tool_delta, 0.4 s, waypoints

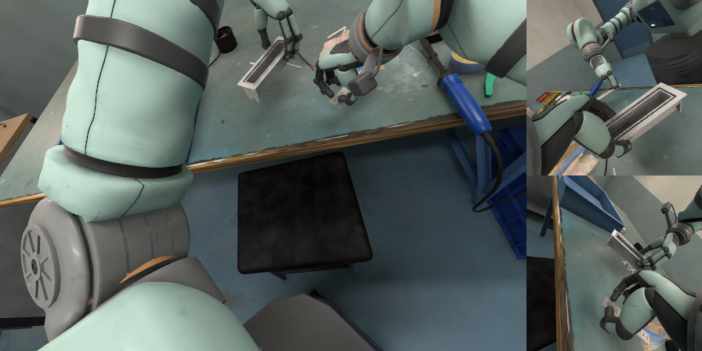R 37 304 315, -2 100 1, -61 -2 79, 5, tips 15 26 91, 17 48 92, 5 38 53. L -54 271 443, -11 97 -20, -80 3 60, 32, tips 13 -16 104, 17 -61 105, 4 -61 105. Camera 356, -27 83 50, 95 31 0

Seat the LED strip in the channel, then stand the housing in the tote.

R538420416505519484495t500512494i501489494m500500500 L468339493500501502485t501482496i500512497m500507498
